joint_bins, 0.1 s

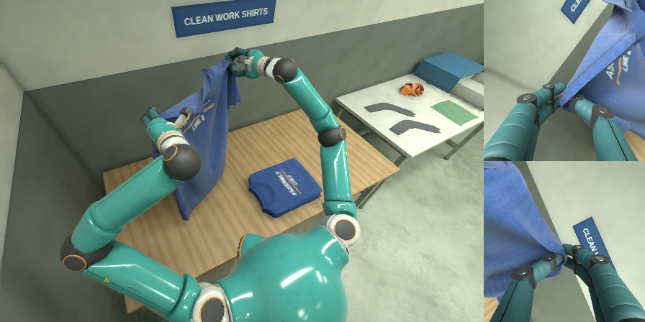R joints 118 55 -46 72 66 -66 54, 648 -137 707, 92 32 -22, 33 -35 88, 0, tips 0 -9 146, 12 3 147, -12 4 148. L joints 128 69 -44 109 -115 103 -85, 445 182 702, 97 2 -25, -19 -57 -80, 0, tips 0 6 146, 12 -5 147, -12 -4 147. Torso joints 475. Base. Camera -76 219 1099, 56 -33 -76, -47 -88 4

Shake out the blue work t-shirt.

130 121 125 114 125 135 120 0 128 128 128 128 128 128 128 128 128 132 122 121 125 123 130 132 0 128 128 128 128 128 128 128 128 128 128 128 128 128
